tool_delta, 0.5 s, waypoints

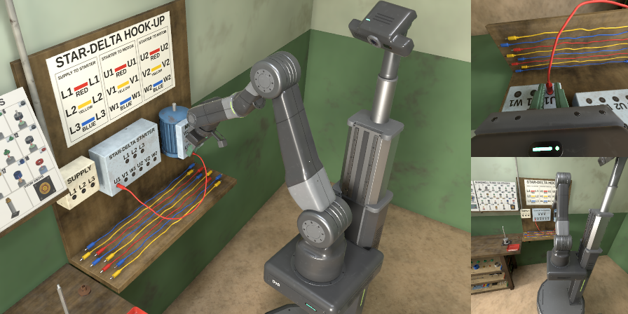R -155 929 1376, -38 89 25, -56 0 -83, 19. Base. Camera 1903, 0 57 82, 100 0 0

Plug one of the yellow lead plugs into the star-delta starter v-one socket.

R493567404499500499507 B500500500
